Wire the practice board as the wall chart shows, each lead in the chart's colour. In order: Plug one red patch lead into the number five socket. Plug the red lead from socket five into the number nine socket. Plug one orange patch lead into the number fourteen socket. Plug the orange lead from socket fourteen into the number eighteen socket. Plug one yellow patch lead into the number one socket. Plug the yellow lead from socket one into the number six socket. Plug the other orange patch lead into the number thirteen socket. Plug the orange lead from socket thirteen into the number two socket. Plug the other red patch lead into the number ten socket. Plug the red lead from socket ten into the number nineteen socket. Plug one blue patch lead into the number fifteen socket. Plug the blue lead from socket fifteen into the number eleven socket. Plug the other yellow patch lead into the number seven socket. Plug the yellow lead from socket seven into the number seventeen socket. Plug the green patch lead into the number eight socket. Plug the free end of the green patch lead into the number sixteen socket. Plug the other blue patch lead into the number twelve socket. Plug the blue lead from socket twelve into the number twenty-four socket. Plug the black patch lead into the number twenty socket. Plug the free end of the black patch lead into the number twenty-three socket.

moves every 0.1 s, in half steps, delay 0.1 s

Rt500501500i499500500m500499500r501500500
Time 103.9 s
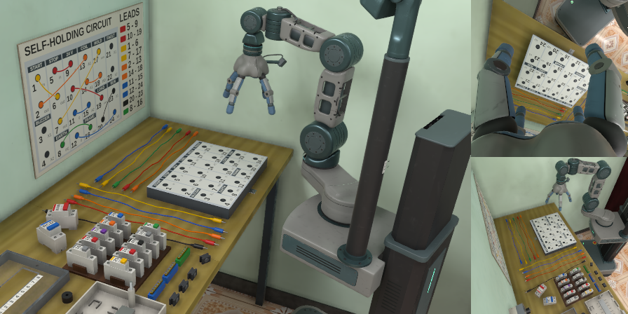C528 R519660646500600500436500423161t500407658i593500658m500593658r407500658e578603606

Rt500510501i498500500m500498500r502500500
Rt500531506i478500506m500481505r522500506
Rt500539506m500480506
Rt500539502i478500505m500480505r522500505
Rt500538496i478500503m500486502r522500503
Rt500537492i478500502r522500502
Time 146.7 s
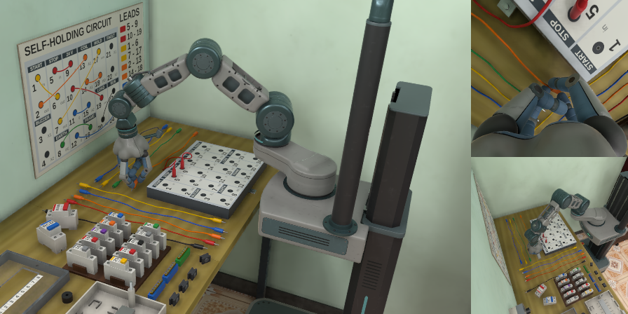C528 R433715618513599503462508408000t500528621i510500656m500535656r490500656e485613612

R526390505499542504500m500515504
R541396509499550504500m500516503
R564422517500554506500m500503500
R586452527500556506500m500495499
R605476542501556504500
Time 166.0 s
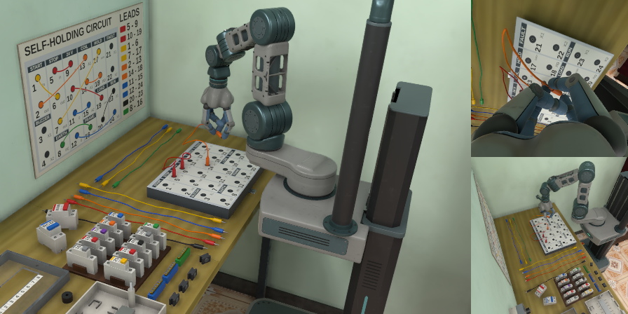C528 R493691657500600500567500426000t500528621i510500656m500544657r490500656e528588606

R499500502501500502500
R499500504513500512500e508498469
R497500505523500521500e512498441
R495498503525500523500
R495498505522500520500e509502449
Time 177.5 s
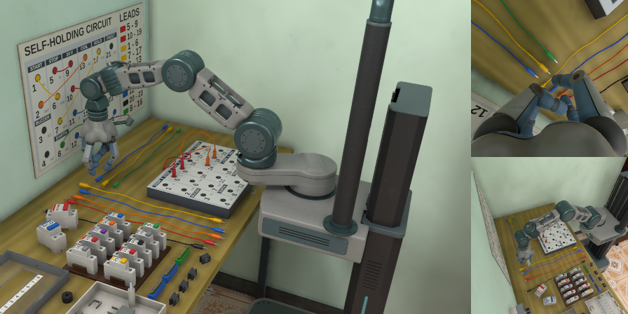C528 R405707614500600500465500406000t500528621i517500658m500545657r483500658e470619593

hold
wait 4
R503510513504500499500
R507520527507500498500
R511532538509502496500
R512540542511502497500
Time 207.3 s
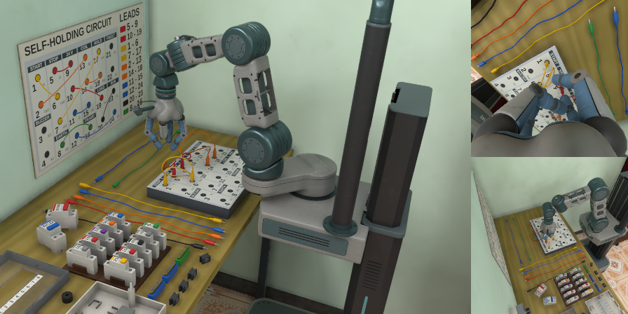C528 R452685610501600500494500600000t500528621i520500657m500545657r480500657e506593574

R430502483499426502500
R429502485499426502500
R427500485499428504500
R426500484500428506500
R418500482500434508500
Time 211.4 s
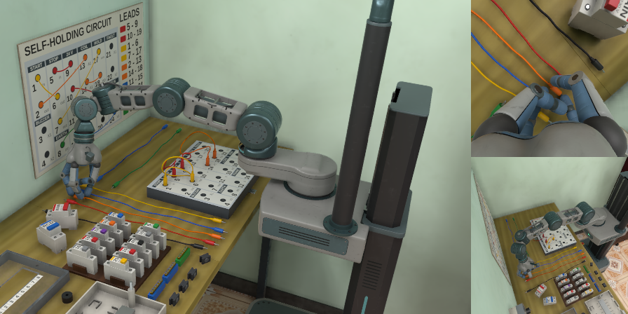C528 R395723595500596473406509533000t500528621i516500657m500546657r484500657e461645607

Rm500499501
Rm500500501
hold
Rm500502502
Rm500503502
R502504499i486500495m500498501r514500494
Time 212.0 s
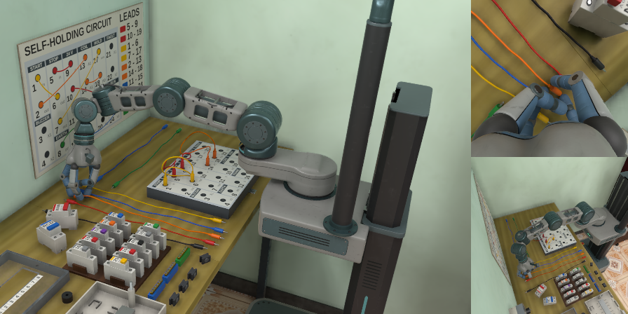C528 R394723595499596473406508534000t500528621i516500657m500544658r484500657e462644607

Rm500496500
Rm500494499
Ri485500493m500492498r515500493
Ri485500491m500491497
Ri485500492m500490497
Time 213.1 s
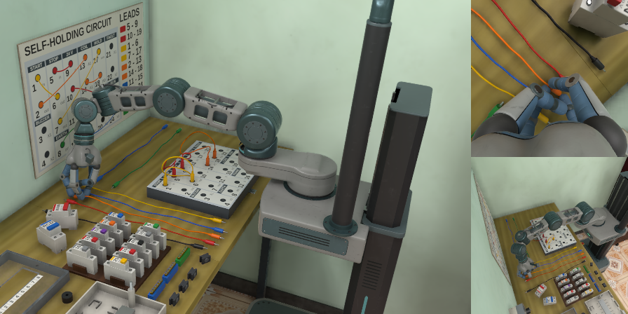C528 R394723595499596473406508534000t500528621i510500657m500543657r490500657e461644607

R504462501508500500500
R505426505517500507500m500502501e528396474
R507398512526500511500m500513504e547376465
R514382518531502516500m500518504e560378462
R517382529529504516500m500515503e565398467
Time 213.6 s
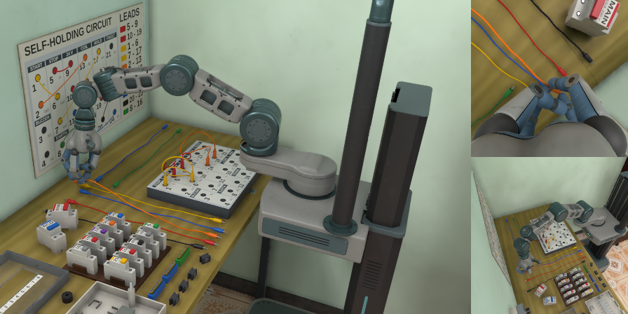C528 R396704598491599490406495535000t500528621i510500657m500543658r490500657e470619601

R522404549522504510500m500502500
R530430568515502504500m500495499
R548462583508502494500
R568484588502504484500
R589496577499504479500
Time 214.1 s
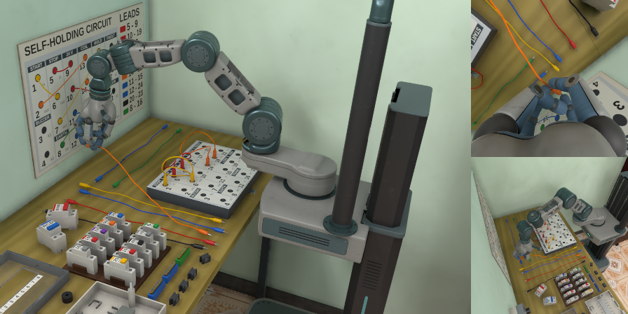C528 R407688616491600501407491536000t500528621i510500657m500543658r490500657e482607605

R604500567497504481500
R617498560497506489500
R619500558499508496500
R619500558501514498500
R618500556499518498500
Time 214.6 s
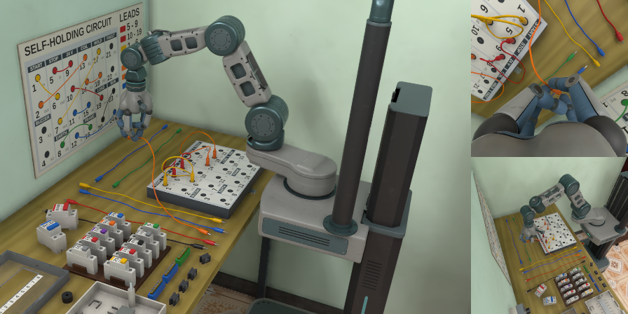C528 R437688633499600500410499543000t500528621i510500657m500543658r490500657e502596613

R619498557499522498500
R618500556501522498500
R608506552501522498500
R595514546499522498500
R569518535499516498500
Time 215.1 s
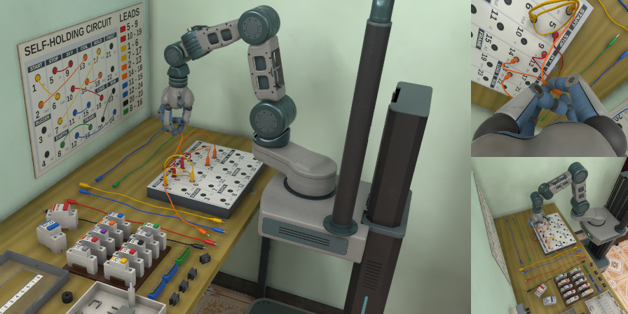C528 R466689647499600500420500560000t500528621i510500657m500543658r490500657e523590617

R542516521501510498500
R518510509
hold
hold
hold
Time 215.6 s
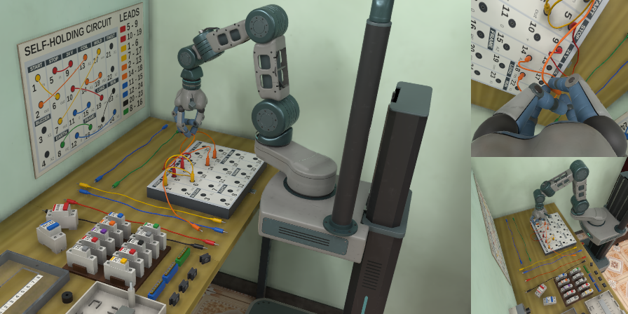C528 R472692650500600500423500563000t500528621i510500657m500543658r490500657e525590618

hold
hold
hold
R503500497489500487500
R506500493476500473500
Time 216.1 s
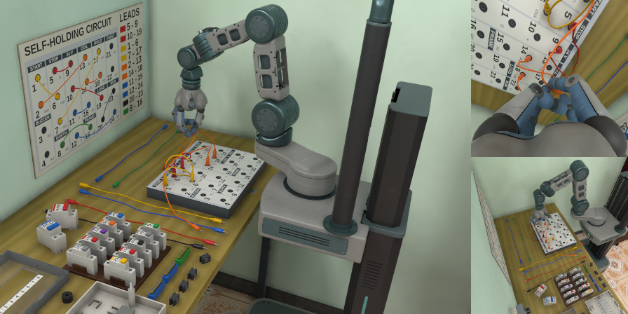C528 R473691649504600497423505563000t500528621i510500657m500543658r490500657e523590619

R508502492467500460500
R511504490461500450500
R511506489458500449500
R513516491461500452500
R512538493475500469500
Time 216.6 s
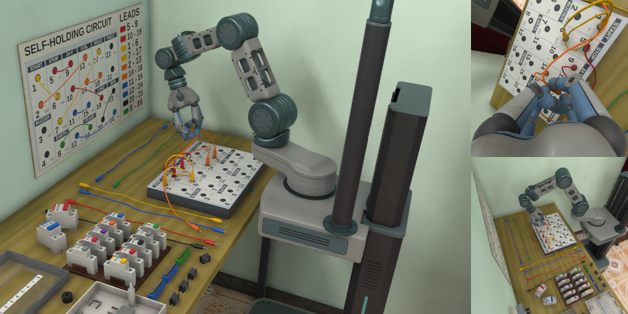C528 R476692646542584465435555553000t500528621i510500657m500543658r490500657e501603633

R510558492488500484500
R508560494
R505550497
R500538500
R498526499
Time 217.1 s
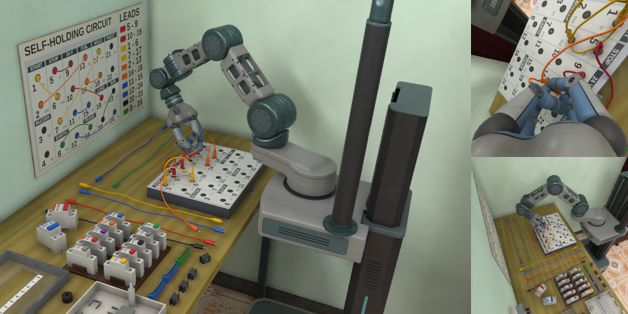C528 R478706645548578461440562550000t500528621i510500657m500543658r490500657e495612638

R498516501
R497510503
R495504505
R492502506
R492502506
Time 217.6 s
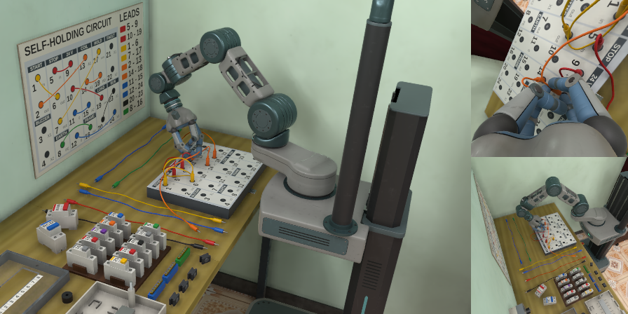C528 R477708646548579461439562550000t500528621i510500657m500543658r490500657e493614639

R495502505
R495498505497500497500
R492496506494500492500
R488498507490500489500
R485498510489500487500
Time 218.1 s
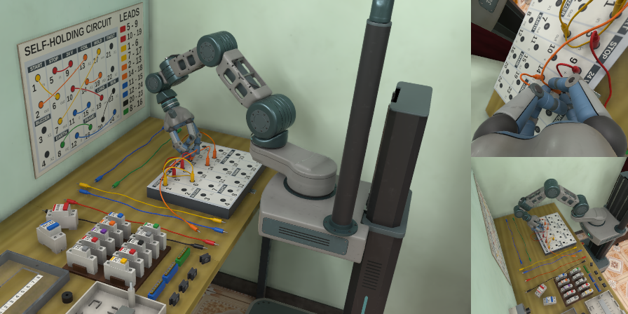C528 R475708647551575458442567547000t500528621i510500657m500542658r490500657e490618641

R486498513490500489500
R487500511496500493500
R489500510503500503500
R490502508510500511500
R495502505509500513500e525476515
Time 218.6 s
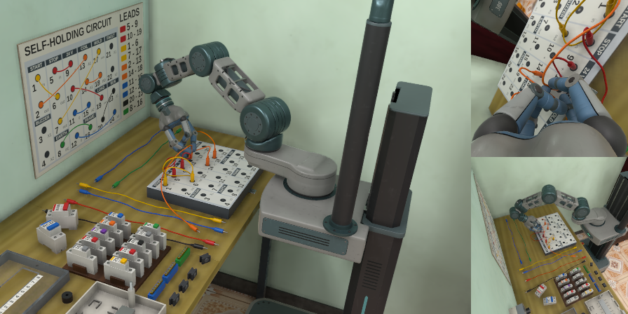C528 R472707650553573457444568546000t500528621i510500657m500542658r490500657e487623641

R498504501510500511500
R498508499510500511500
R502512499509502513500
R503514497509502513500
R503514497509500513500
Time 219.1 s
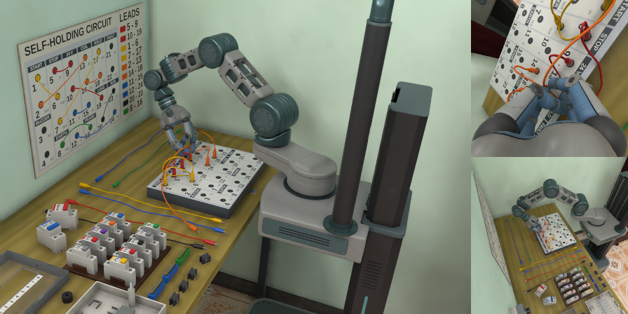C528 R472708650545581463438558552000t500528621i510500656m500542658r490500657e494617643

R502516499509500513500m500499500
R500518500508500510500
R501518498505500505500
hold
hold
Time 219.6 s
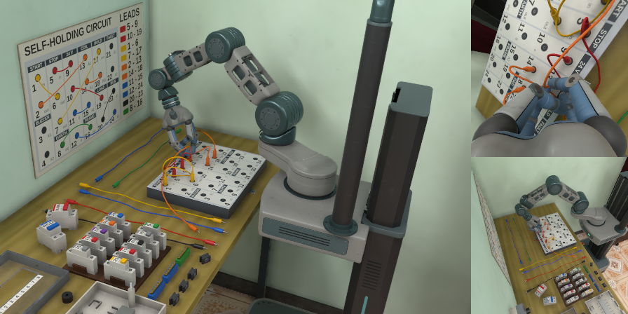C528 R472710650540586467434551555000t500528621i509500656m500541657r490500657e497613642

hold
R500504500
R500496500e507500504
R500496500
hold
hold
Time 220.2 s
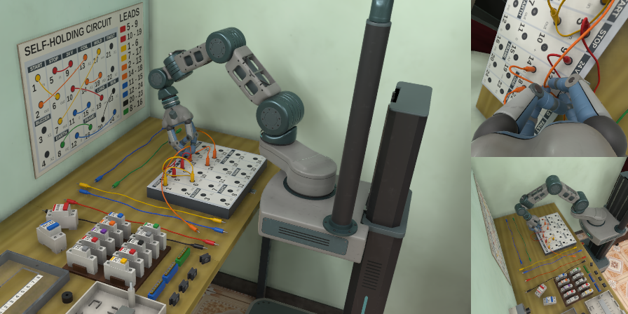C528 R472709650540586467434551555000t500528621i510500657m500541658r490500657e498614642

Ri504500499m500504500r495500499
Ri508500500r492500500
Ri508500500r492500500
R500498500i508500500r491500500
Ri507500501r495500501
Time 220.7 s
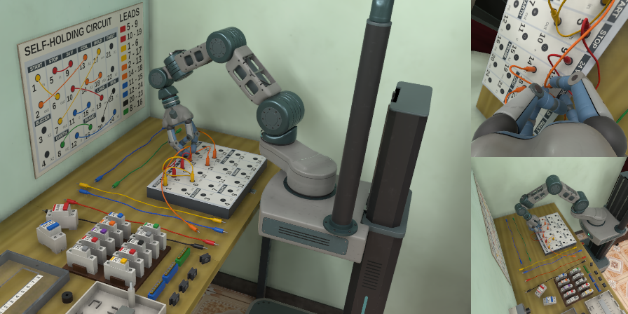C528 R472709650540586467434551555000t500528621i516500656m500545658r483500657e498613642

Ri504500501r498500501
Ri501500501
hold
hold
R501482498506500508500
R501460496512500516500
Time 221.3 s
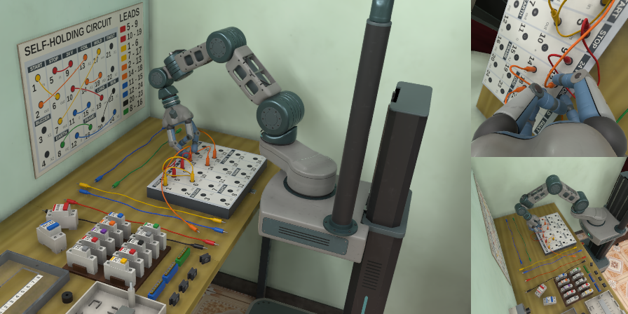C528 R472709650539586468434551555000t500528621i520500657m500545658r480500658e499612641

R505430495519494524500
R507414489523486531500
R508414479524472535500
R509428465520456534500
R511454451515444529500
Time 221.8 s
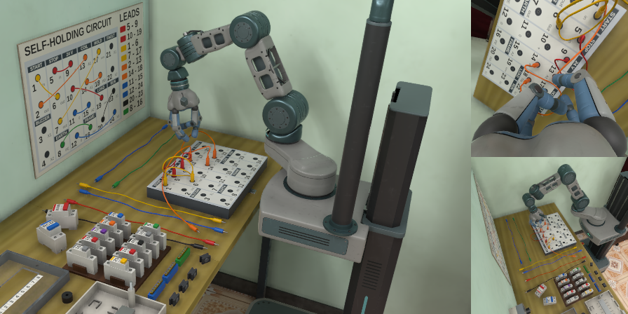C528 R472690647517598489416521550000t500528621i520500657m500545658r480500658e523593627

R513476437510436523500
R515490427504432518500
R514496423501430513500
R513498421498428508500
R514500417497428503500
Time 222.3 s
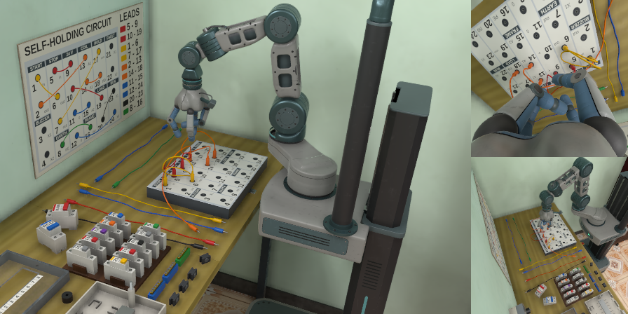C528 R475685630501600500400501493000t500528621i520500657m500545658r480500658e540589618

R514500417498428501500
R513500419500428500500
R515500419500428500500
R513500419498428499500
R513500419499428498500
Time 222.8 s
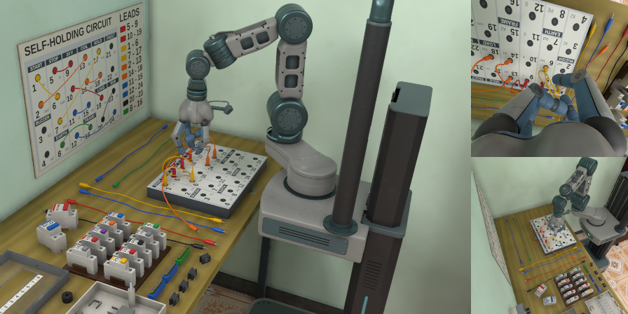C528 R479685608500600500427500432000t500528621i520500657m500545658r480500658e544588615

R513500419501428498500
R513500419500428500500
R513498419498428499500
R513500419498428499500
R513504421498428499500
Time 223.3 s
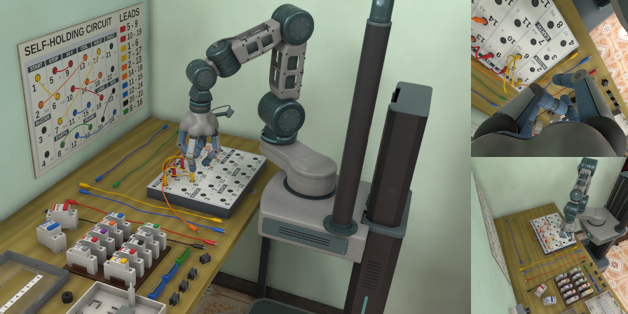C528 R483685586500600500485500401000t500528621i520500657m500545658r480500658e541588613

R513516427500428500500
R512528433500428500500
R510544440498428499500
R508558448498428499500
R506566460498436499500
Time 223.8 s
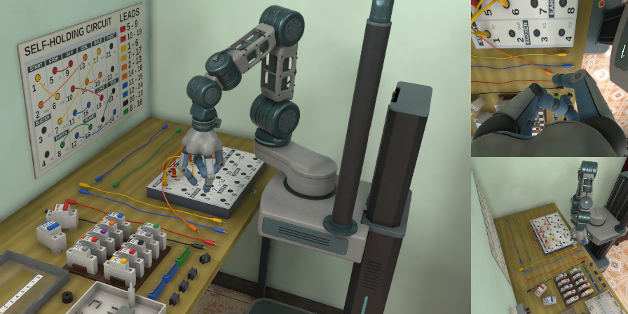C528 R486692568500600500550500414000t500528621i520500657m500545658r480500658e531588605

R506566469499448502500
R504552478499466502500
R503538488500482500500
R501520496498494499500
hold
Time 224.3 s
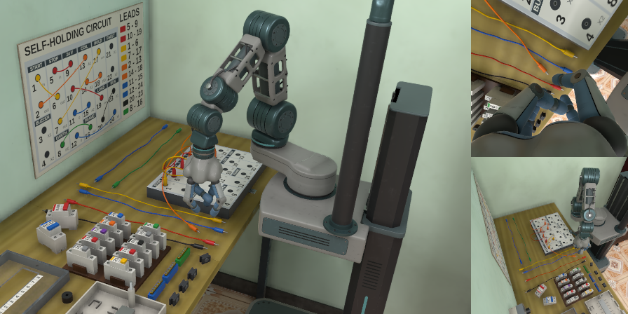C528 R487707561501600501577500436000t500528621i520500657m500545658r480500658e523590596

hold
hold
hold
R490512506501504502500
R480526511505508505500
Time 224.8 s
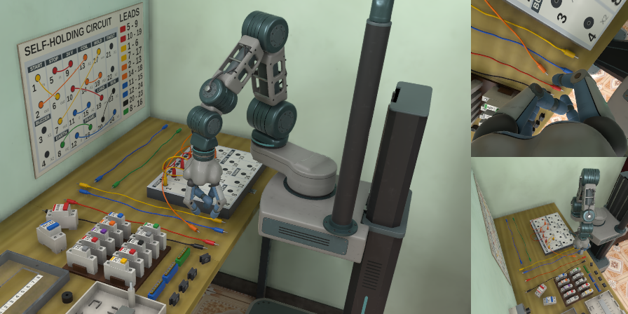C528 R487707561500600500577500436000t500528621i520500657m500545658r480500658e522590596

R473538518506514508500e476516481
R470542521506516508500
R472538521506514508500
R476532514505510505500
R486530507503506503500
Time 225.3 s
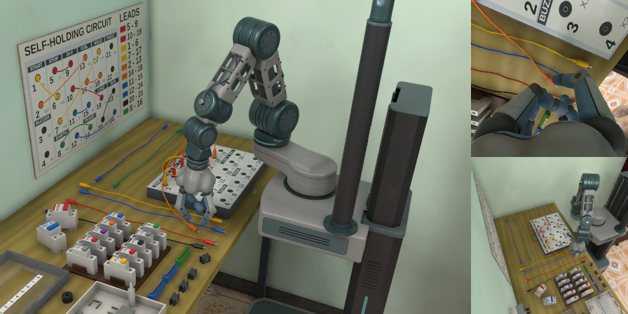C528 R479717566495600506568508427000t500528621i520500657m500545658r480500658e515594590

R495528503
R500524500
R500518500
R502510501
R500506500m500501500
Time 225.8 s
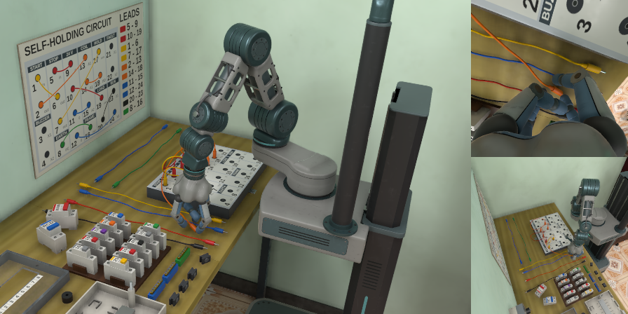C528 R478723567494600507567509426000t500528621i520500657m500545658r480500658e511597586

R500504500
hold
Rm500502500
hold
Ri492500500r508500500
Ri488500498m500495501r513500497
Ri487500497m500490501r513500496
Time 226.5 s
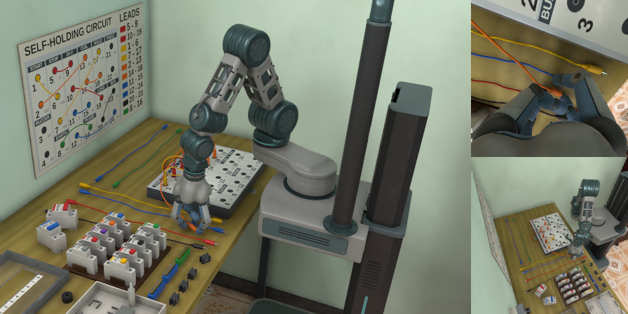C528 R478723567494600506567509426000t500528621i517500657m500545657r483500658e511597586

Ri487500495m500489501r514500494
Ri486500493m500488500r516500491
Ri484500491m500487499r517500491
Rm500487497
Rm500488496r516500491
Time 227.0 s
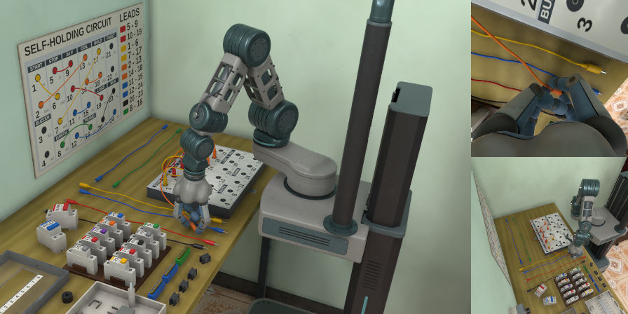C528 R478723566495600506567508426000t500528621i510500656m500542659r490500656e511597587

Ri484500491m500492497
Rm500494497
hold
hold
R499488502502502501500
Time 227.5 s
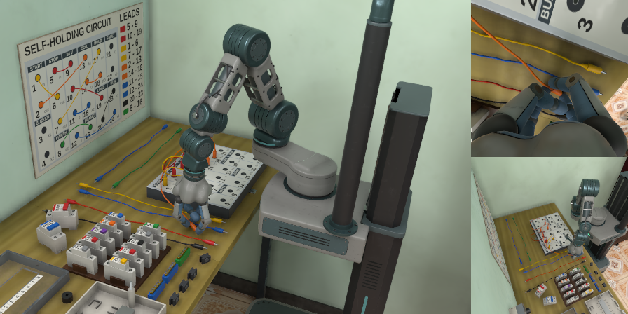C528 R478723567495600506567508426000t500528621i510500656m500543658r490500656e511597586

R499470504500508500500m500497499
R497448510498522499500m500497500
R496432515498536499500
R495426519499552498500
R494426523499562498500m500497499
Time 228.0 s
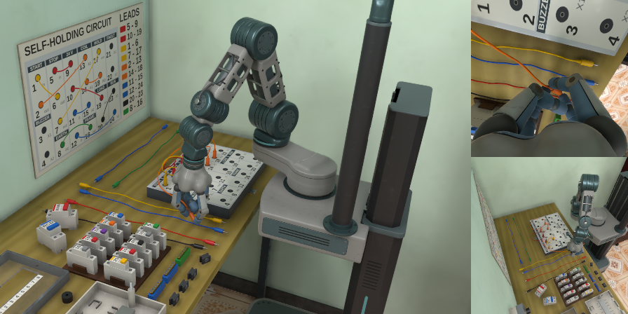C528 R478711569496600506551507414000t500528621i510500656m500541658r490500656e519592595

R493426525496568499500
R495426528496568499500
R494432531497568497500
R490440537499568498500
R487458548498570499500
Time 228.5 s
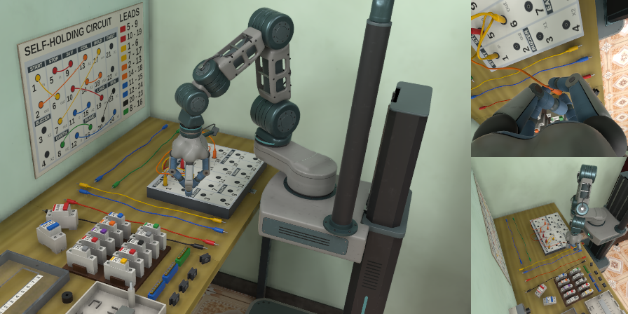C528 R476692576500600504492504400000t500528621i510500656m500541657r490500656e529589606

R487474559498568501500
R486490569498568501500
R484500574498568501500
R485508571498564501500
R488514559498558501500
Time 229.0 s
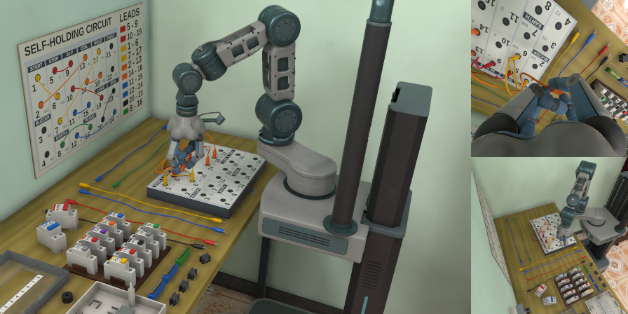C528 R472688593501600501435501424000t500528621i510500656m500541657r490500656e533589611

R491518541499544502500
R494516523500528500500
R497508510502514501500
hold
R500500500
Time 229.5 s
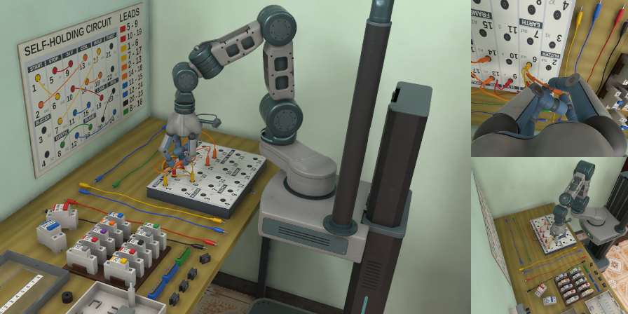C528 R471691601500600500415500447000t500528621i510500656m500541657r490500656e532589612

hold
hold
hold
R504500501508500486500
R507500504518500470500
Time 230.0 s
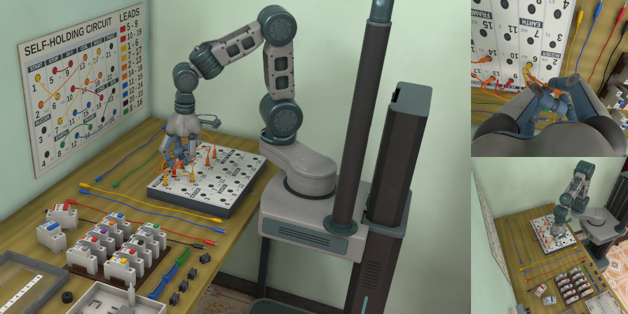C528 R471691602504600502416505447000t500528621i510500656m500541657r490500656e529589611

R509502506528500456500
R514504508535500447500
R516508508536500443500
R515516504532500449500
R512538503524500465500
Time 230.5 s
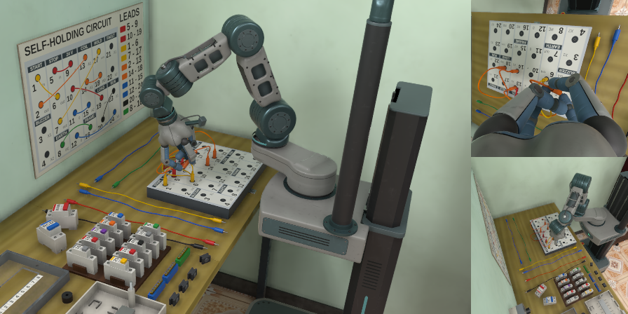C528 R476693604546584528429554455000t500528621i510500656m500541657r490500656e502597596

R510556503513498483500
R507560504e469532494
R505552503
R502538501
R498526499
